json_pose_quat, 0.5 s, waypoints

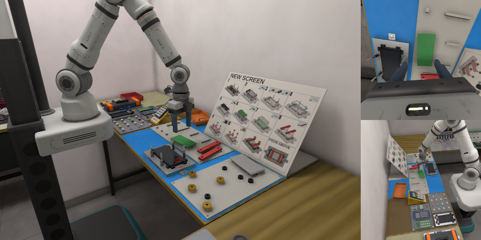R 402 -296 914, 0 0 -100, 97 24 0, 72. Base. Camera -90 -1068 1305, 49 79 -37, 84 -54 -3
{"arm": {"position": [0.402, -0.296, 0.914], "rotation": [0.001, -0.617, -0.787, 0.002], "gripper": 0.072}, "base": [0.000, 0.000, 0.000]}

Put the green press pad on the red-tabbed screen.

{"arm": {"position": [0.415, -0.279, 0.872], "rotation": [0.003, -0.664, -0.748, -0.002]}}
